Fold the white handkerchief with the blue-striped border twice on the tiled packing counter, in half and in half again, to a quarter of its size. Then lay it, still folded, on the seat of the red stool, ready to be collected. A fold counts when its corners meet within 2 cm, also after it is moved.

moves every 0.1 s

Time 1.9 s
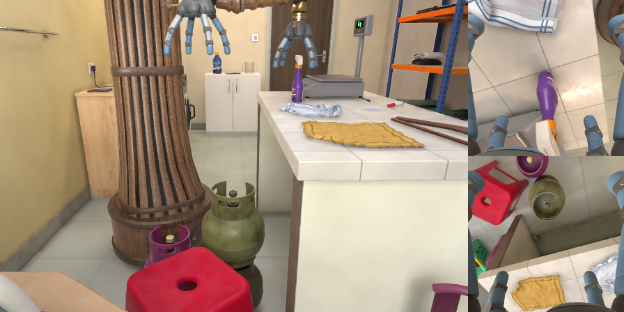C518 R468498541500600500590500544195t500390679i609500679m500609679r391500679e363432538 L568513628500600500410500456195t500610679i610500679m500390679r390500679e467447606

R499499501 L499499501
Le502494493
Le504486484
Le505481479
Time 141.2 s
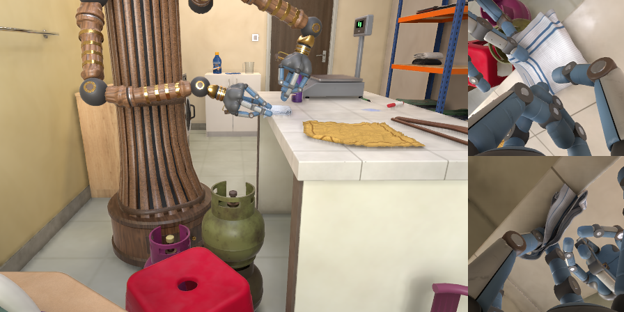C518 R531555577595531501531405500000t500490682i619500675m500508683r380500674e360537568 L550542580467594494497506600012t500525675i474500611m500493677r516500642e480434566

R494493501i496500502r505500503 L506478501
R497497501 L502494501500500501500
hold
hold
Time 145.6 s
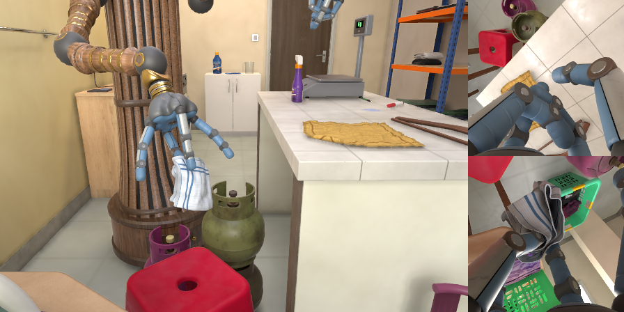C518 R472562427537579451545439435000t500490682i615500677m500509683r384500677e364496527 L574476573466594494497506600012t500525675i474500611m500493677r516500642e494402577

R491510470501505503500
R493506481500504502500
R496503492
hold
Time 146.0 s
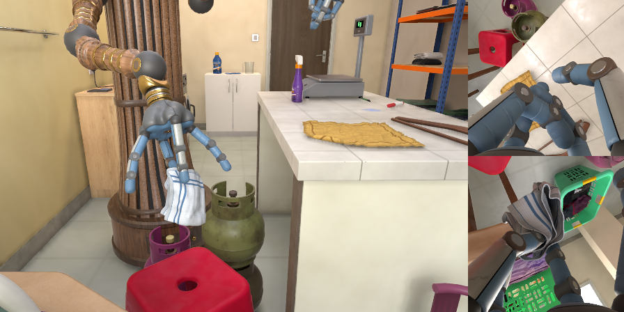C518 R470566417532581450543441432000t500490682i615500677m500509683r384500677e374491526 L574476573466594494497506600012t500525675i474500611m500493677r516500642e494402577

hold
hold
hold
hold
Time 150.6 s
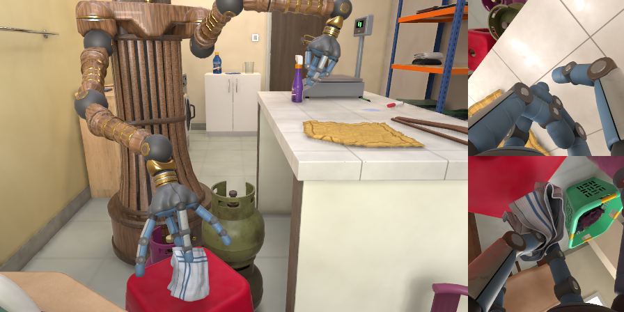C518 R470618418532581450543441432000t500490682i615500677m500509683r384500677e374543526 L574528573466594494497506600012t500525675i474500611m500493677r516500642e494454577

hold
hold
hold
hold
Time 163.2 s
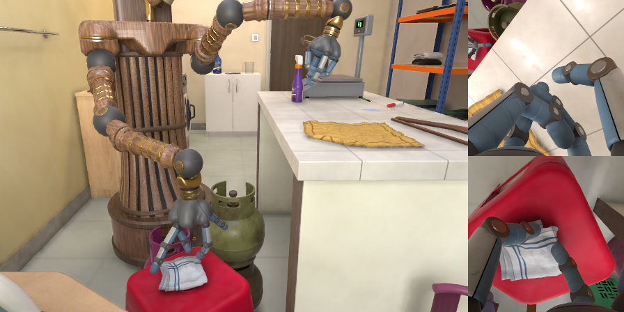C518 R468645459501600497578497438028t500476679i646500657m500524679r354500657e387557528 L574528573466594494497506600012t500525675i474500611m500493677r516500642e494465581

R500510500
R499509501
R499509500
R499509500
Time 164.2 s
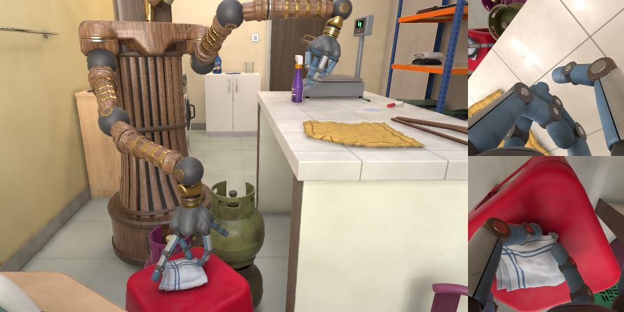C518 R468650459501600497578497438024t500479679i646500657m500523679r354500657e391558530 L574528573466594494497506600012t500525675i474500611m500493677r516500642e494465581

Rt500504500m500496500
Rt500504500m500495500
Rt500504500
Rt500501500m500498499r500500501
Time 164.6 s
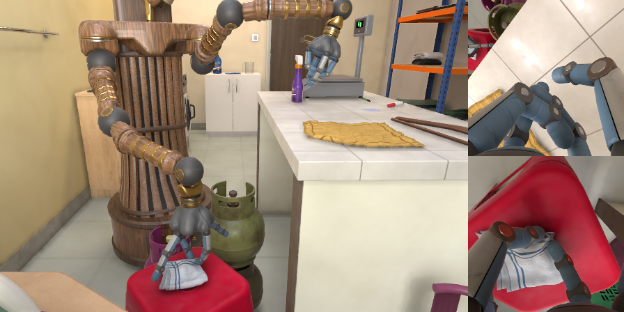C518 R468650459502600497578497438011t500485678i646500657m500515678r354500657e391558530 L574528573466594494497506600012t500525675i474500611m500493677r516500642e494465581

Rt500509495i497500502m500485492r503500503
Rt500516490i493500506m500475484r507500506
Rt500516490i492500506m500476484r508500506
Rt500513492i492500506m500481487r508500506
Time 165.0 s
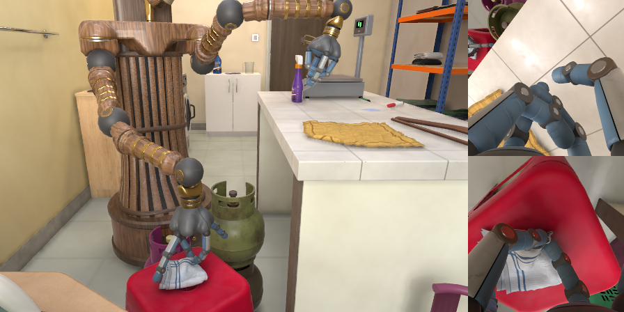C518 R468651459502600497578497438000t500489676i640500662m500508675r360500662e391558530 L574528573466594494497506600012t500525675i474500611m500493677r516500642e494465581

Rt500512493i492500506m500482488r508500506
Rt500511494i492500505m500483489r508500505
Rt500510494i492500505r508500505
Ri492500505m500484490r508500505
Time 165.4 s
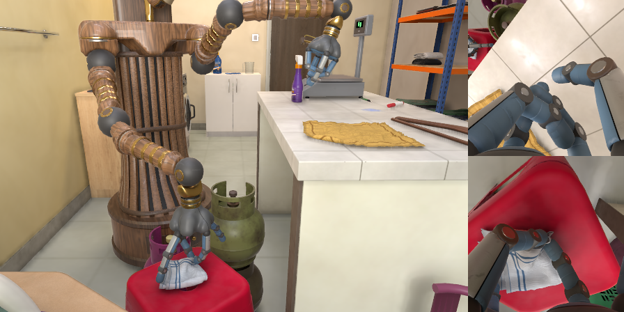C518 R468651459502600497578497438000t500490676i630500669m500509675r370500669e391558530 L574528573466594494497506600012t500525675i474500611m500493677r516500642e494465581

Rt500509495i492500505m500486491r508500505
Rt500508495i492500505m500487492r508500505
Rt500507496i491500504r509500504
Rm500488493r508500504
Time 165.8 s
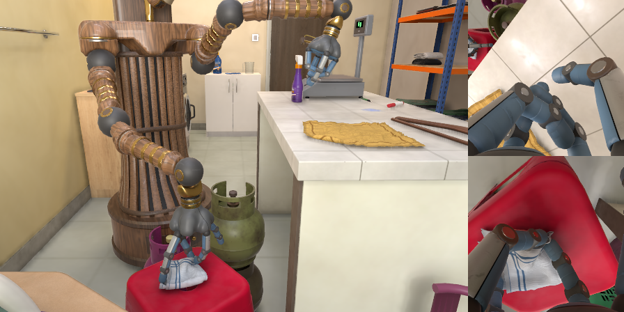C518 R468651459502600497578497438000t500489676i621500675m500509676r379500674e391558530 L574528573466594494497506600012t500525675i474500611m500493677r516500642e494465581

Rt500506496i495500502m500489493
R499499502m500489494
Rt500506497m500490494
hold
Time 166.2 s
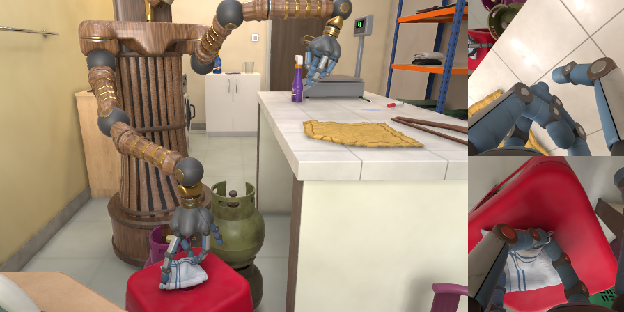C518 R468651459502600497578497438000t500489676i616500677m500509676r384500677e391558530 L574528573466594494497506600012t500525675i474500611m500493677r516500642e494465581

Rt500506497
Rm500491495
Rt500505497i501500500m500492495r499500500
R498498501t500500499i510500495m500498498r490500495
Rt500494501i517500491m500507501r483500491
R498497502t500491502i526500483m500512503r479500487
R498496503t500491503i519500487m500512504r482500488
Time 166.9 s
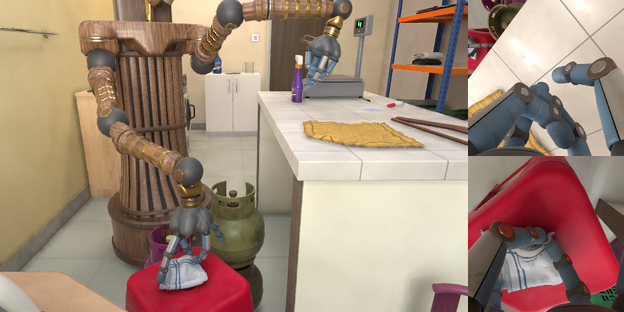C518 R468650459502600497578497438010t500484677i633500668m500514676r368500669e390559529 L574528573466594494497506600012t500525675i474500611m500493677r516500642e494465581

R497495503i513500489r486500489
R496494503i506500495m500503501
R496491503
R497487503r496500496e496495496
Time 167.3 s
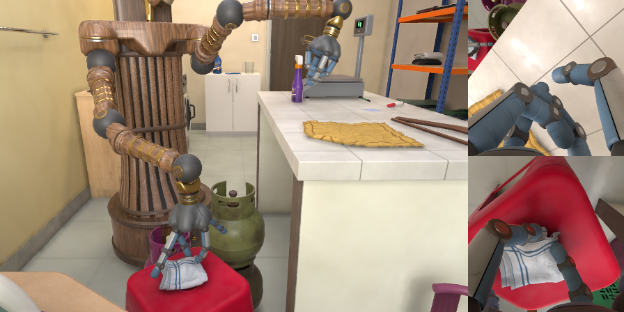C518 R467648460502600497578497438023t500479679i646500657m500521679r357500661e386560528 L574528573466594494497506600012t500525675i474500611m500493677r516500642e494465581

R497480503e493493494
R493473503499501500500e486496493
R486471505498503498500e472503493
R479472505496505496500
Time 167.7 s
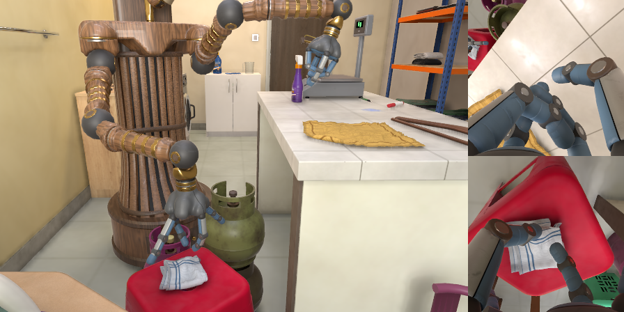C518 R464637461503600494577494436023t500479679i646500657m500521679r357500660e376559525 L574528573466594494497506600012t500525675i474500611m500493677r516500642e494465581

R474479503494507494500
R473486501493508492500
R473491501493509492500
R475494500493509493500
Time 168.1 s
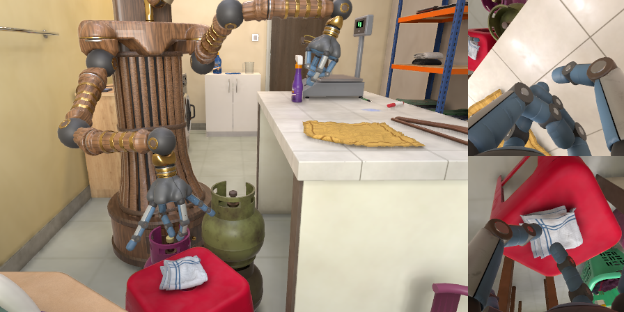C518 R453630461512598483567479429023t500479679i646500657m500521679r357500660e354569526 L574528573466594494497506600012t500525675i474500611m500493677r516500642e494465581

R479497500494507494500
R485499500496505495500e479511507
hold
R498499500
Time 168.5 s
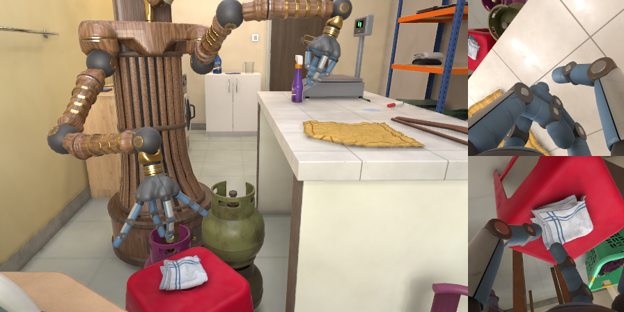C518 R447629461518595475559470425023t500479679i646500657m500521679r357500660e344574529 L574528573466594494497506600012t500525675i474500611m500493677r516500642e494465581

hold
R499499501499500500500
hold
R500499501500500500500
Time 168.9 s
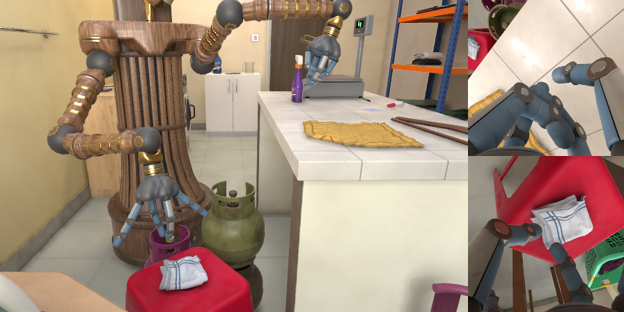C518 R446629461517595474559469426023t500479679i646500657m500521679r357500660e343574530 L574528573466594494497506600012t500525675i474500611m500493677r516500642e494465581

R500499500501501500500
R500500499501505499500
R499500499502509499500
R500499499503513498500
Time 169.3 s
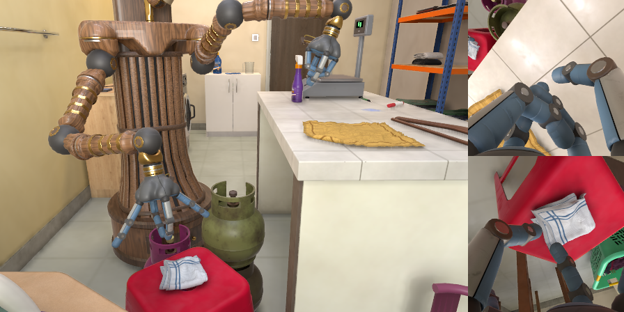C518 R446630460516596475553470421023t500479679i646500657m500521679r357500660e345575530 L574528573466594494497506600012t500525675i474500611m500493677r516500642e494465581

R500498499504515498500
R500499499504515498500
R500500498504515498500
R500500499504515498500
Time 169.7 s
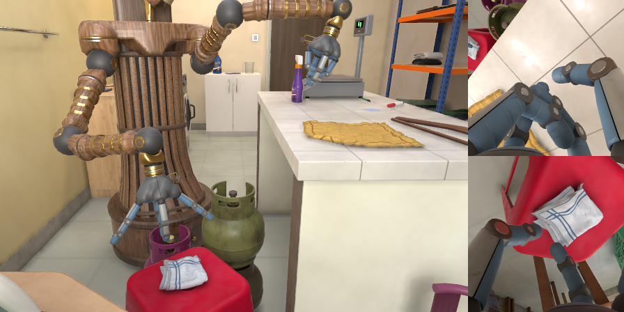C518 R447630460514597478532475409023t500479679i646500657m500521679r357500660e349575530 L574528573466594494497506600012t500525675i474500611m500493677r516500642e494465581

R500499499503515498500
R500499498503515497500e508499499
R500500498504515497500
R499500498504515498500
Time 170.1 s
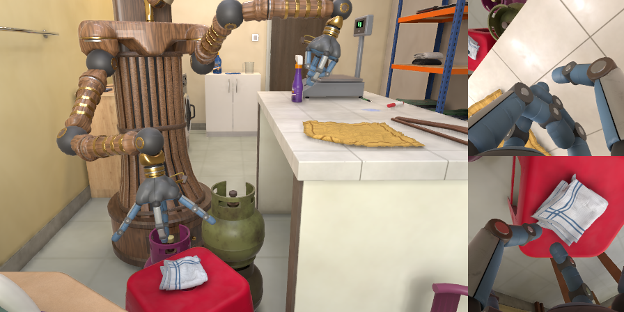C518 R447630459513597480512479403023t500479679i646500657m500521679r357500660e352576530 L574528573466594494497506600012t500525675i474500611m500493677r516500642e494465581

R500500499504515498500
R500500499504515498500
R499501498503515498500
R499501498503515498500
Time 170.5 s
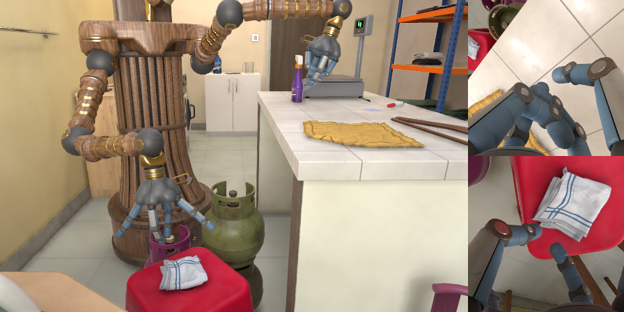C518 R447630458512598484485486402023t500479679i646500657m500521679r357500660e355576531 L574528573466594494497506600012t500525675i474500611m500493677r516500642e494465581

R500501499504515498500
R500501499504515497500e507498499
R499502498504515497500
R499502498503515498500
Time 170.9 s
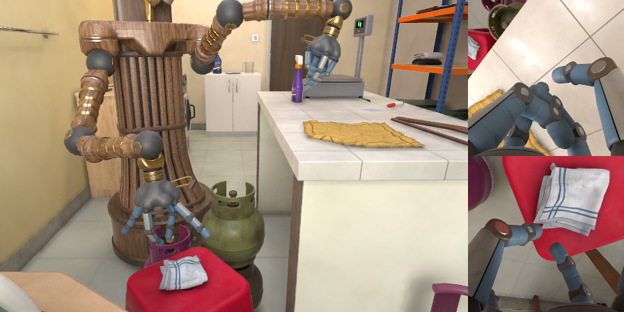C518 R447631457512599488462493408023t500479679i646500657m500521679r357500660e358576531 L574528573466594494497506600012t500525675i474500611m500493677r516500642e494465581

R500503499503515498500
R500504499504515498500
R499504498504515498500
R499506498504515498500
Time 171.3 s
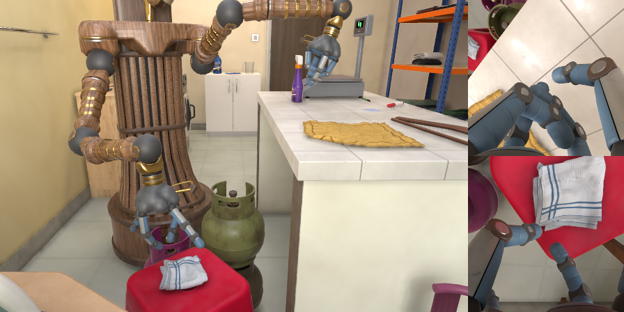C518 R447634456512599491441500419023t500479679i646500657m500521679r357500660e361577532 L574528573466594494497506600012t500525675i474500611m500493677r516500642e494465581

R500508499503515497500
R500512499503514497500
R499515499503513498500
R499517499502509499500e505500501
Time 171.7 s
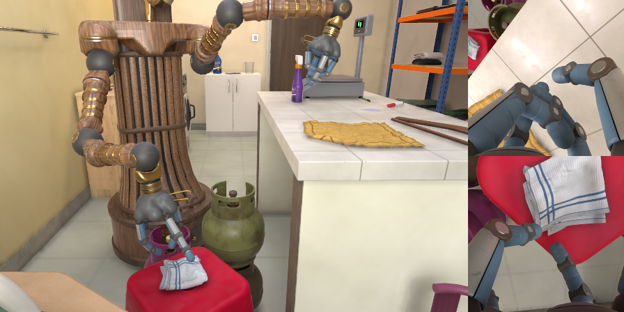C518 R447639455514599494425507435023t500479679i646500657m500521679r357500660e363579534 L574528573466594494497506600012t500525675i474500611m500493677r516500642e494465581

R500517500501504499500e504500500
R499514500
R500511501
R500509500
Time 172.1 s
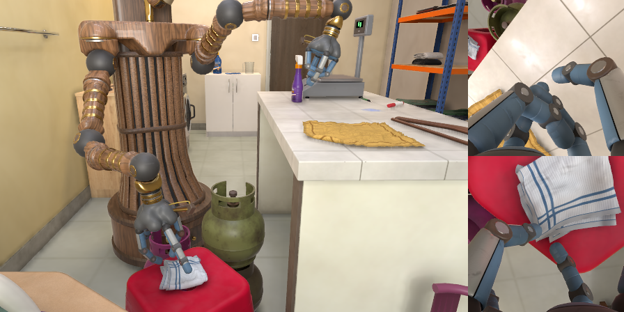C518 R447646455515599494422508438023t500479679i646500657m500521679r357500660e364580534 L574528573466594494497506600012t500525675i474500611m500493677r516500642e494465581

R499509500
R499509501
R499509501
hold
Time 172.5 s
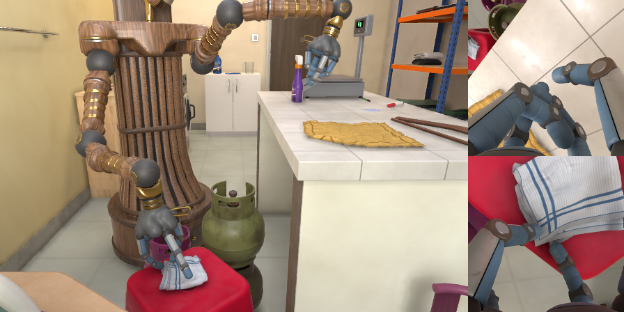C518 R447650455515599494422508437023t500479679i646500657m500521679r357500660e365580535 L574528573466594494497506600012t500525675i474500611m500493677r516500642e494465581

Rm500501501
R500501501500501500500t500501499
hold
R500501501500500500500m500503502
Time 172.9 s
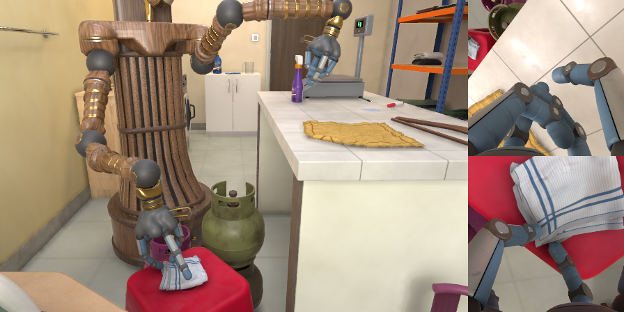C518 R447650455514599494422507438020t500480679i646500657m500519678r357500660e365580535 L574528573466594494497506600012t500525675i474500611m500493677r516500642e494465581

R500501502500500500500
R499501502500503500500
R499501502500507499500m499504502
R499501503500510499500
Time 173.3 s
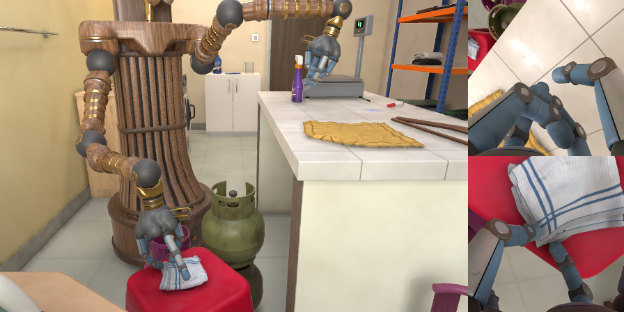C518 R447650455514599493419507442020t500480678i646500657m501519678r357500660e364581536 L574528573466594494497506600012t500525675i474500611m500493677r516500642e494465581

R498501504500513500500m498504502
R498501504501514500500
R499501503501513500500m497505502
R499501503500512500500e502501501
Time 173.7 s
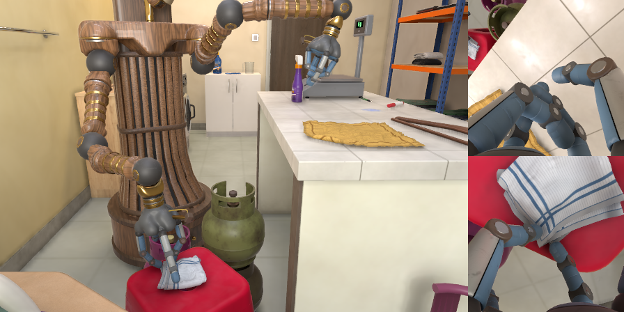C518 R446650456513599491409508459020t500480678i646500657m501520678r357500660e365584538 L574528573466594494497506600012t500525675i474500611m500493677r516500642e494465581

R499501504500510500500
R498501503500506500500m497505503
hold
Rm497505503
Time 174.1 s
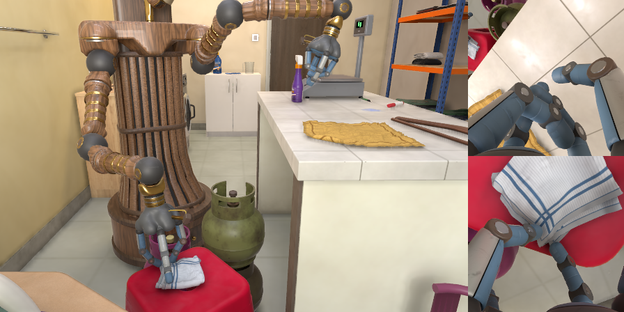C518 R446650456512599489405507468020t500480678i646500657m501520679r357500660e364584539 L574528573466594494497506600012t500525675i474500611m500493677r516500642e494465581

hold
Rt500503500m498499501r497500497
Rt500504501m499497501
Rm499497500
Rt500506497i498500501m499491495r498500498
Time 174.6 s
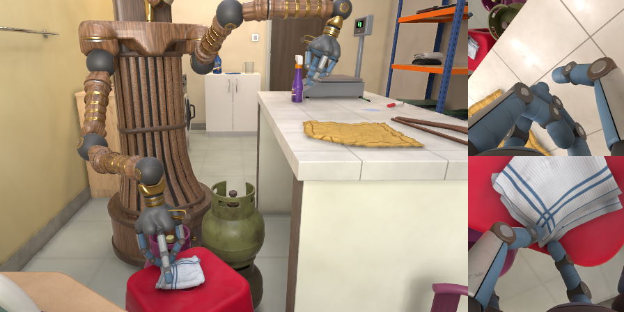C518 R446650456511599489405507468013t500483679i646500657m501516678r358500661e364584539 L574528573466594494497506600012t500525675i474500611m500493677r516500642e494465581

Rt500514491i495500505m499480488r501500501
Rt500515491i492500506m500479487r505500504
Rt500508495i492500506m500487493r507500506
Rt500507496i492500506m500489494r508500506
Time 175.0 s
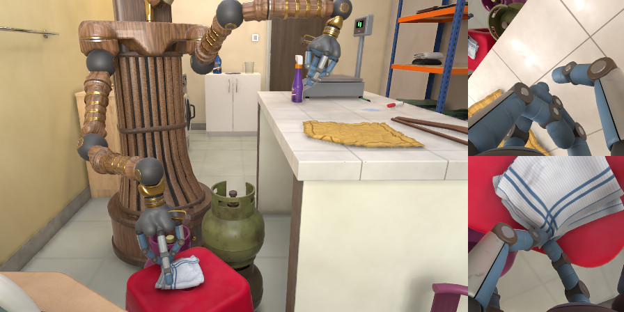C518 R446651457512599489405508468000t500489676i637500664m500508674r363500666e364585539 L574528573466594494497506600012t500525675i474500611m500493677r516500642e494465581

Rt500506497i492500506m500491495r507500505
Rt500505497i492500505m500493496r505500503
Rt500504498i492500505m500495497
Rt500502499i492500505m500497499r499500499
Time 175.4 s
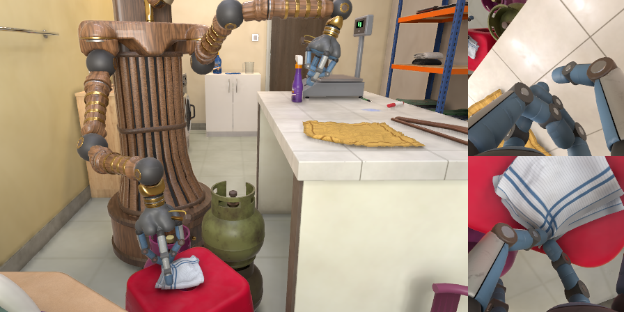C518 R446651457512599489405508468000t500489676i628500671m500508675r375500674e364585539 L574528573466594494497506600012t500525675i474500611m500493677r516500642e494465581

Rt500501500i492500505m500499500
R500499500i491500505m501500500
Rt500500501i495500502m500501501r493500496
Rt500499501i501500499m500502502r491500494
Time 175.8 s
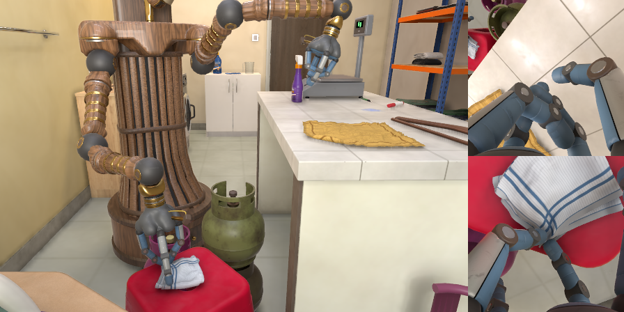C518 R446651456512599489405508468001t500488677i619500675m500509676r374500673e364584539 L574528573466594494497506600012t500525675i474500611m500493677r516500642e494465581

Rt500498501i508500496m500503502r489500493
Ri511500494r489500492
R500500500i511500493m500502501r490500493
Rt500499501i510500493r493500494
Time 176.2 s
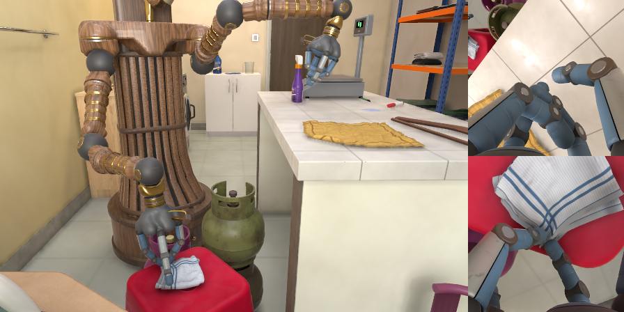C518 R446651456512599489405508468004t500487677i631500669m500511677r362500664e364584538 L574528573466594494497506600012t500525675i474500611m500493677r516500642e494465581

R500499501i508500495
R500498501t500496501i507500495m500504501r495500496
R499497501t500493501i508500494m500508501r490500492
R499496501t500492501i508500493m500510501r492500493
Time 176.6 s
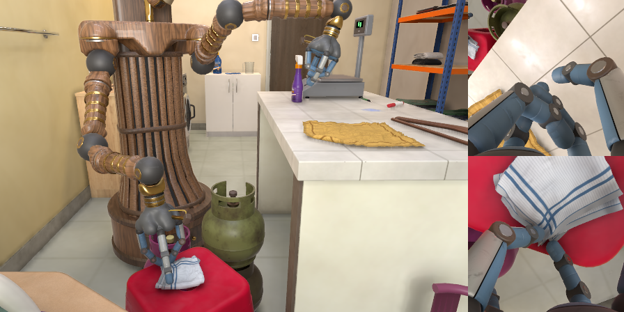C518 R446650457512599489405508468014t500482678i641500662m500516678r358500661e364584538 L574528573466594494497506600012t500525675i474500611m500493677r516500642e494465581

R500497500r495500496
R500496500i504500497r496500496
R500494501t500499500
R499492501r498500498
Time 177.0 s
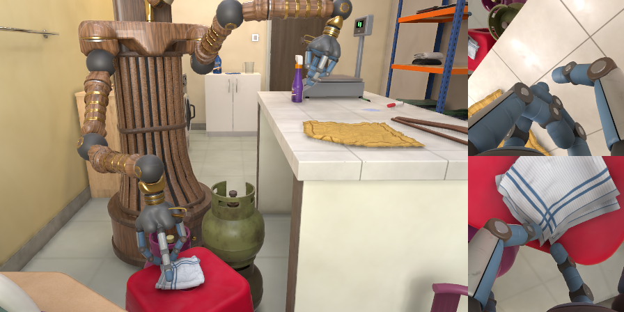C518 R446648457512599489405508468024t500479679i646500657m500522678r355500658e364584538 L574528573466594494497506600012t500525675i474500611m500493677r516500642e494465581

R499488500
R499481500
R499476502
R495472505500498501500
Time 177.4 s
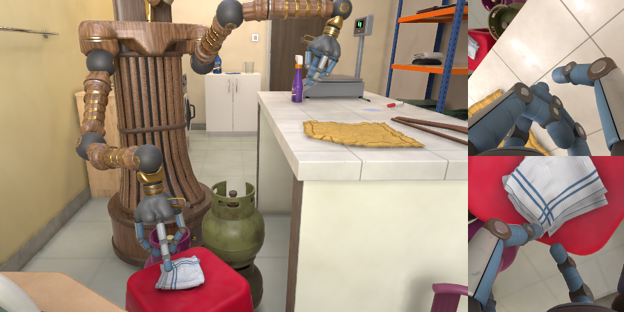C518 R446640457512599489406507468024t500478679i646500657m500522678r354500658e363583537 L574528573466594494497506600012t500525675i474500611m500493677r516500642e494465581

R490471508499496501500e490497496
R483474513498494502500e482503501
R478480517497493502500e480509505
R479487516498493502500
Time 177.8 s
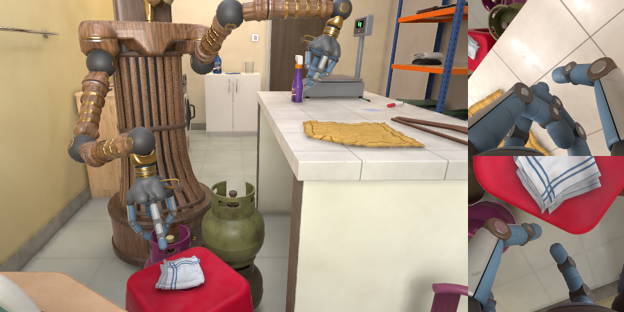C518 R439630462511598486408504460024t500478679i646500657m500522678r354500658e355586538 L574528573466594494497506600012t500525675i474500611m500493677r516500642e494465581

R484492512499494502500
R492497507
hold
hold
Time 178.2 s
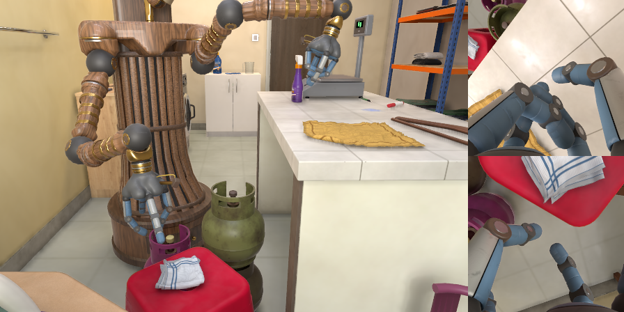C518 R435628465510598485411502455024t500478679i646500657m500522678r354500658e352588540 L574528573466594494497506600012t500525675i474500611m500493677r516500642e494465581

hold
R501499499499496500500t500502500m500498500
R503500497499491500500t500504498i499500501m500495497r501500501
R504500495499488499500t500501500i499500500m500499500r500499500
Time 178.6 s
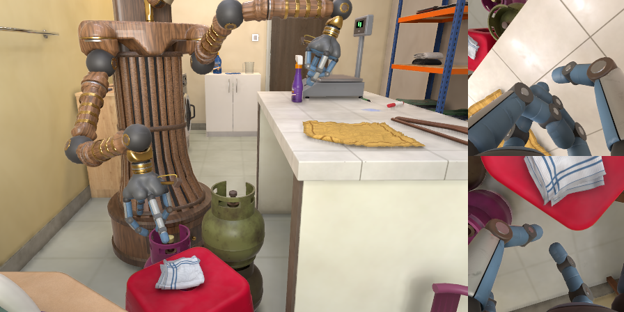C518 R436628464511598486415502447018t500481678i646500658m500519677r354500658e352587539 L574528573466594494497506600012t500525675i474500611m500493677r516500642e494465581

R504500494499486499500t500504498i499500501m500495497r501500501
R504501494499486499500t500508496i496500503m500488494r506500505
R505501494499486499500t500499501i503500497m500501502r499500499
R505502494499486499500t500499501i502500498m500501501r500500499e499492493
